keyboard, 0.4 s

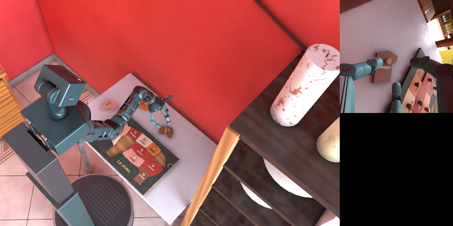R 100 1662 933, 48 64 -59, -46 -39 -80, 58, tips 0 -37 152, 32 19 152, -32 19 152. Base. Camera 1736, 7 86 51, 100 -8 0

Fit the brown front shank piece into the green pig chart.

> d3 f1 w5 e1
